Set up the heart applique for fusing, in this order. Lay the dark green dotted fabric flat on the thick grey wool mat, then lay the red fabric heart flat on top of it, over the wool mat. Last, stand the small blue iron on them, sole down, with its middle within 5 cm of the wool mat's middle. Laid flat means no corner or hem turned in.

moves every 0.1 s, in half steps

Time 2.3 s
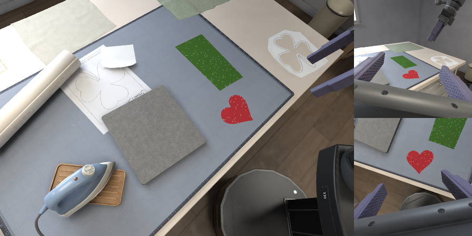C566 R592597322457590496530518594110e681532266 L570590232497507600598518502110e641570118

R501500501500500500460 L501500501
R492506511501500501460
R476514530503500503460
R458526549504500501500
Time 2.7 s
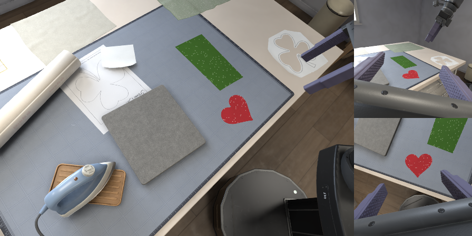C566 R588599327456590498530517594103e679530269 L570590232497507600598518502110e641570118

R444534566509500503460
R439540574510500504460
R437540576509500506460
R436540577509500506460
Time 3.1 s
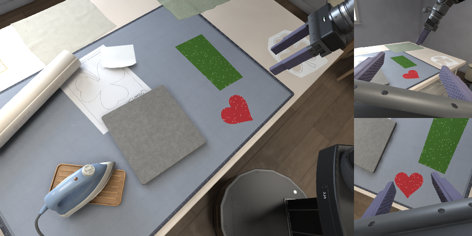C566 R574608342454589502529513595067e668525285 L570590232497507600598518502110e641570118

R436540577510500504460
R436540577511500506500
R435540576510500507500
R433538577510500507500
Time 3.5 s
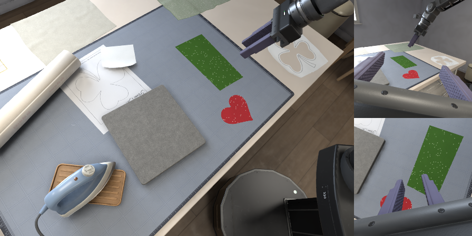C566 R559617359451587508528507596032e656526304 L570590232497507600598518502110e641570118

R435538579511500506500
R435542576511500506500
R437546573511500506500
R443552567509500506500
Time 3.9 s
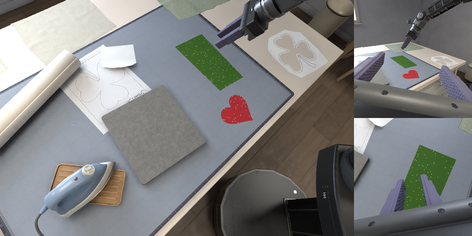C566 R545627375449585514527501596032e647533324 L570590233497507600598517502110e641570118

R450560560
R462554547
R476542530
R489524514
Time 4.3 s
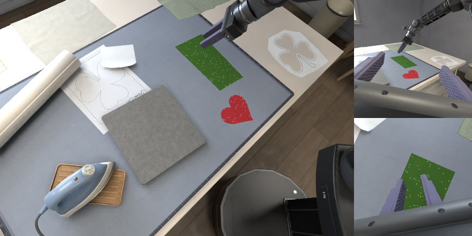C566 R537639384448584514527501596032e639543336 L569590233497507600598517502110e641570118

hold
R501498501
hold
L501498499
hold
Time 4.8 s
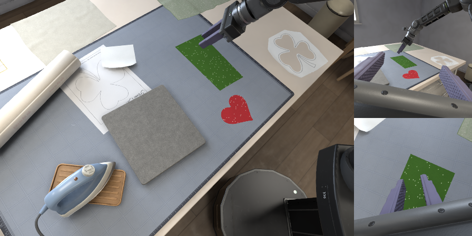C566 R537639385448584515528500596032e638544336 L569590233497507600598517502110e641570118

R504498499
R504496499
R504496499
hold
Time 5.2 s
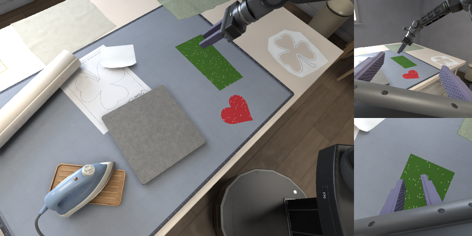C566 R537639384448584515528500596032e638544336 L569590233497507600598517502110e641570118

hold
R499498501501500499500
R482506507498500493500
R462518513496500485500
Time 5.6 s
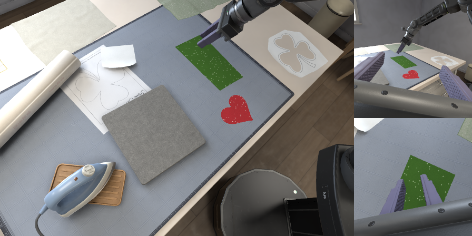C566 R534640386451586514528500596032e636545337 L570590232497507600598518502110e641570118

R445528522493500476500
R434532528493500473500
R440532525494500475500
R452528518495502479500
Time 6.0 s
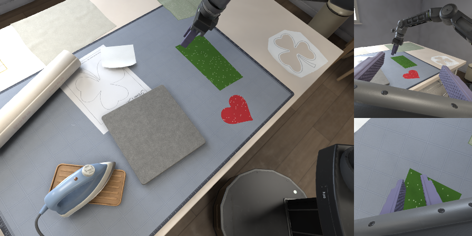C566 R521647391469595508528500596032e616563342 L569590233497507600598517502110e641570118

R462526513497502483500
R472528512498500490500
R482522507500500494500
R493508504
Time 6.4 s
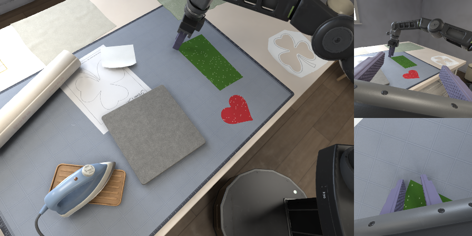C566 R515653393477597507528500596032e601582340 L569590233497507600598517502110e641570118

hold
hold
hold
R503500500
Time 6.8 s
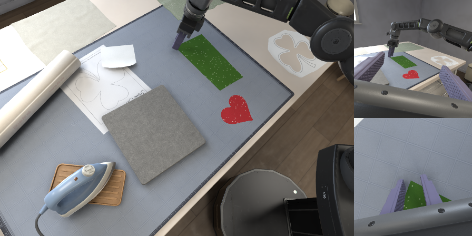C566 R515653393477597507528500596032e601583340 L570590233497507600598517502110e641570118

R504504499500500503500
R504508499
R504508499
R501508499
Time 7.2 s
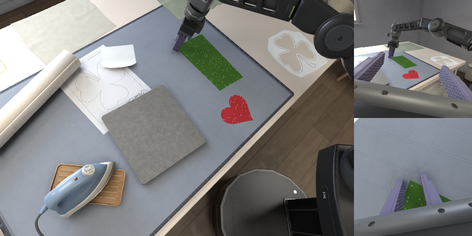C566 R516655393475597507528500596032e602581341 L570590233497507600598517502110e641570118

R501508499
R501498499
hold
hold
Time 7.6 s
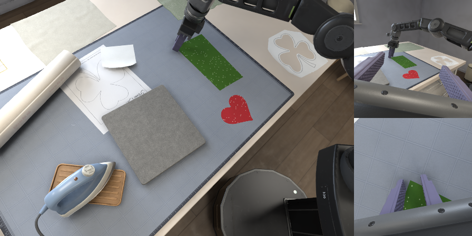C566 R516655393476597507528500596032e602582340 L569590233497507600598517502110e641570118

hold
hold
hold
R501500499
R501502499
hold
hold
R503504500500500500490
R503502500500500500490
R501502499500500500490
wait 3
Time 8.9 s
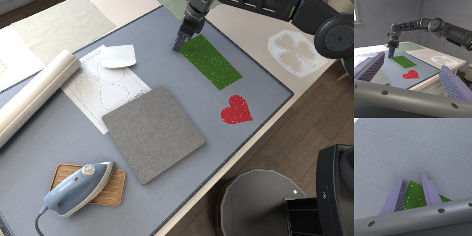C566 R516655393476597508528499596032e602581340 L570590232497507600598517502110e641570118

hold
hold
R501502499499500501490
R503502497499500501490
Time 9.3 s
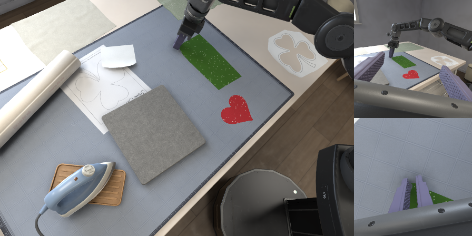C566 R516655393475597508528500596012e602581340 L570590233497507600598517502110e641570118

R503504497499500499493
R503504497499500499494
hold
R503502497500500500495
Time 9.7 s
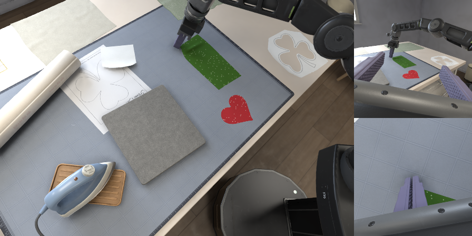C566 R516655393475597507528500596001e602582340 L570590232497507600598517502110e641570118

hold
R501504499
hold
hold
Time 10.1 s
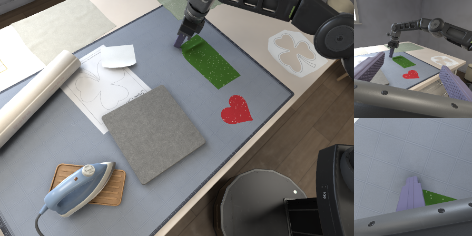C566 R516655393476597508528500596000e602581340 L570590232497507600598517502110e641570118

R499492499
R497484497
R497484497
R501492499
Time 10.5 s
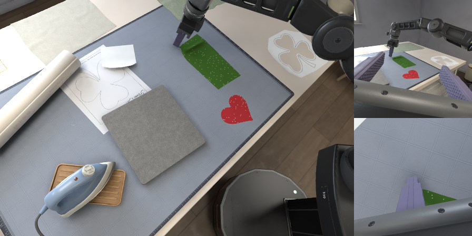C566 R515653392476597507528500596000e601582340 L569590233497507600598517502110e641570118

hold
hold
R503498500500500500518
hold
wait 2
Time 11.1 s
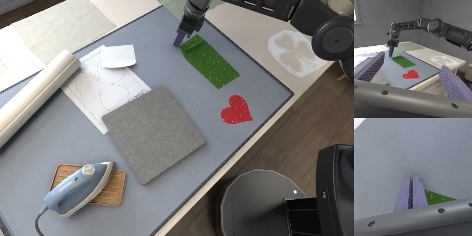C566 R515653393476597507528500596008e601582340 L570590233497507600598517502110e641570118

hold
hold
hold
hold
R510502498
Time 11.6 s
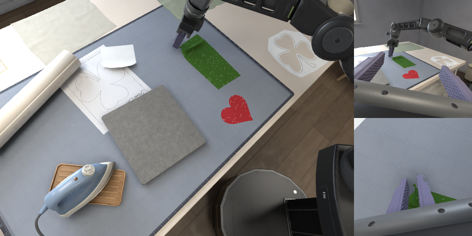C566 R515653393476597507528500596018e601582340 L569590233497507600598517502110e641570118

R516508498500502503500
R514510500
R507510498
R501508499
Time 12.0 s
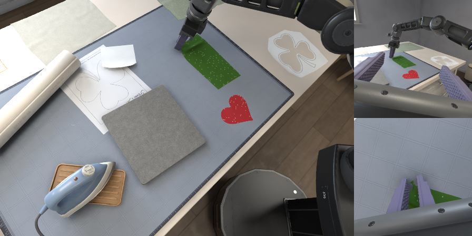C566 R517655393475596508529500596018e604578341 L570590232497507600598518502110e641570118

R501504499
hold
hold
R501504499499500499482
hold
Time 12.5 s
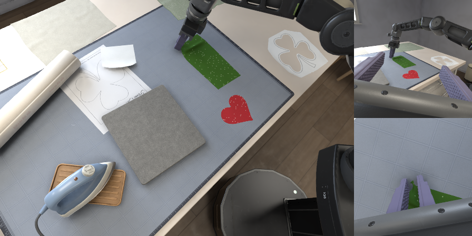C566 R517655393475597508529500596018e604579341 L570590232497507600598517502110e641570118

hold
hold
hold
hold
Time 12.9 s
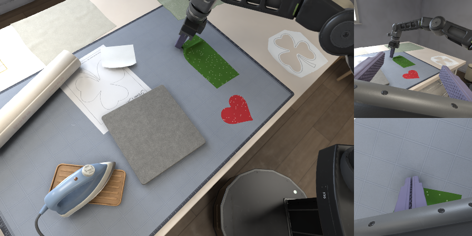C566 R517655393475597508529500596001e604579341 L570590232497507600598517502110e641570118

hold
hold
R490498490501492504500
R479492482502484507500
R471484475503478511500
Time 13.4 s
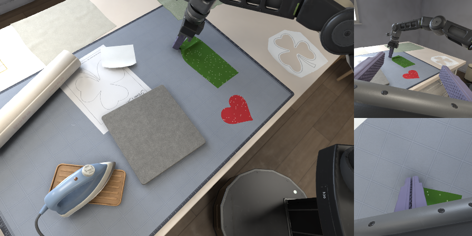C566 R514654390471596506521500598001e604578341 L569590233497507600598517502110e641570118

R468478469502474516500
R471480464500472517500
R474484461502470518500
R477488458502470518500
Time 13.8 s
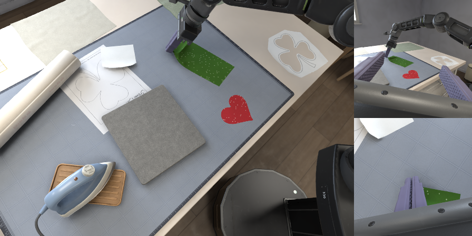C566 R507651382459591500500500600001e608574342 L570590233497507600598517502110e641570118

R478490456500470517500
R481490456497470517500
R484490454496470516500
R485490449496468513500
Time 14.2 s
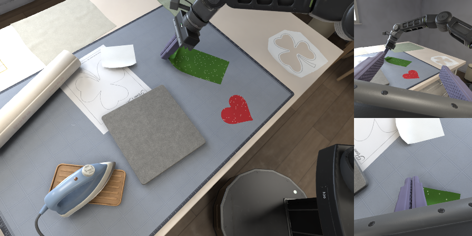C566 R503649372450585488477500597001e612572345 L570590233497507600598517502110e641570118

R486490442496468510500
R488492435499468504500e497514503
R492490428500468500500
R495490428500472500500
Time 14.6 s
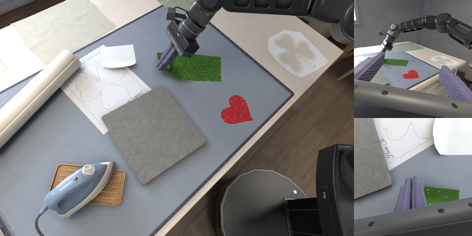C566 R500647358452584475454500589001e611574345 L569590233497507600598517502110e641570118

R499490424499476501500
R503492425499482501500
R506496425500486500500
R505498426500486500500
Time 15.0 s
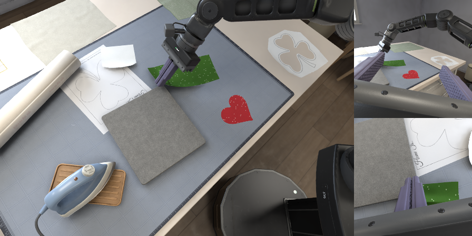C566 R500646341455584469443500582001e611570343 L570590233497507600598517502110e641570118

R503500425500486500500
R499502424500488500500
R496504427500488500500e487500490
R491504429500488500500
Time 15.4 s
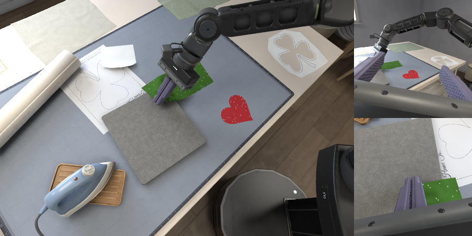C566 R499647325458584465435499576001e610568341 L570590232497507600598517502110e641570118

R486506428500486500500
R483506428500486500500
R482504430500488500500
R482502430500488500500
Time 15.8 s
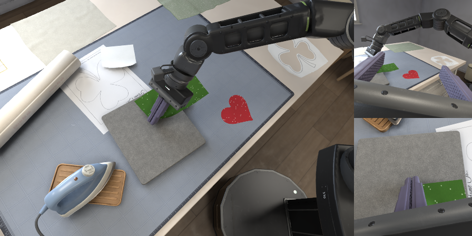C566 R495649309462584461428500569001e604570336 L569590232497507600598517502110e641570118

R479500430500486500500
R478500431500486500500
R478500431499488501500e467522474
R478498431499488501500e469526472
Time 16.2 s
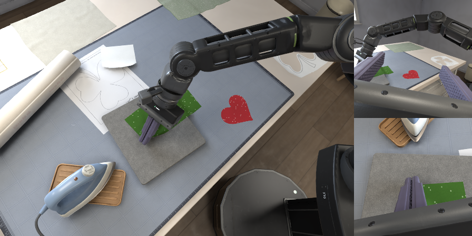C566 R490649293466584457421500561001e596573330 L569590232497507600598517502110e641570118

R479498432500488500500
R482498435501490501500
R485500444501492501500
R489502453500494500500
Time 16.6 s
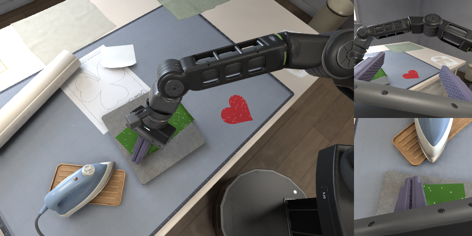C566 R486649280470584455417500555001e590577322 L569590232497507600598517502110e641570118

R494506460500496500500
R494504469499496501500
R497504475
R498502487
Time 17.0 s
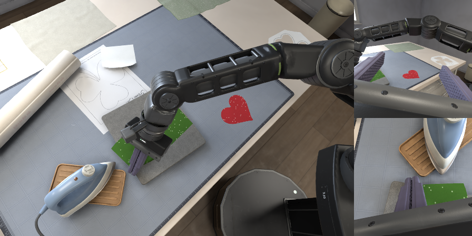C566 R484651273471584454415500553001e587579318 L569590232497507600598517502110e641570118

R501500496
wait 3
R503498500500500500519
hold
hold
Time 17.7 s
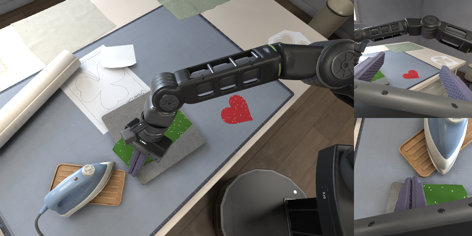C566 R484651273471584454416500554004e587579317 L569590232497507600598517502110e641570118

R501498501
hold
hold
hold
hold
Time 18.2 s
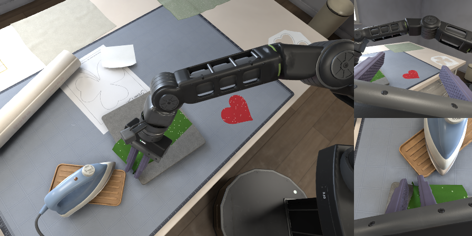C566 R484651273471584454415500553020e587579317 L569590232497507600598517502110e641570118

R503474500500500500527
R506450503
R519434510
R533432518500502500500
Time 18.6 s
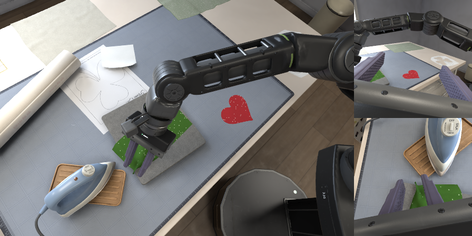C566 R487640274470584454416500554039e589574318 L569590232497507600598517502110e641570118

R540450525501518499500e544442532
R544478532501534496500
R557494539500542494500
R571498547500544494500
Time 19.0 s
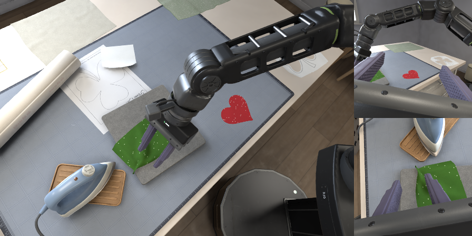C566 R497636282462585463432501574047e602559325 L569590232497507600598517502110e641570118

R580498553501542496500
R583498553500542494500
R581498551501542493500
R577498547501540493500
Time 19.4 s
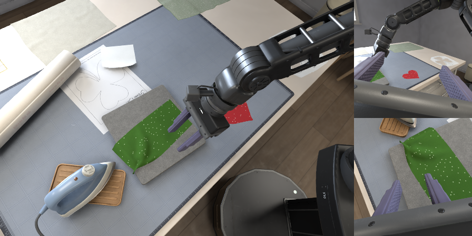C566 R515635293455586478460503592047e619543324 L570590232497507600598517502110e641570118

R563498539501532496500e553456471
R548498530501524496500e538468473
R540498525501520496500e529474473
R539500524501520496500e526474467
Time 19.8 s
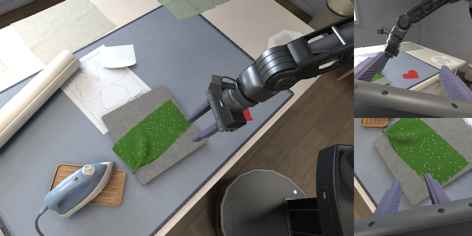C566 R525635300454588487478503598047e629535318 L569590232497507600598517502110e640570118

R537500522501518496500e524476464
R534498519501516499500e521480464
R530498521501514499500e518482467
R529498519500514497500e517486469
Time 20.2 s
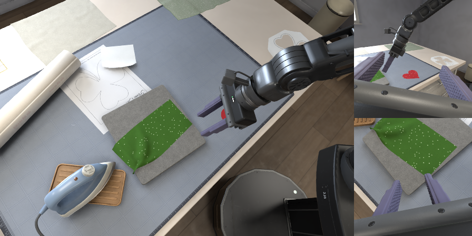C566 R532635304454588493490503599047e635530311 L570590232497507600598517502110e641570118

R529500519501516496500e515488467
R531500519503516497500e518486464
R536498524501518499500e519484460
R539496526501520499500e521486459
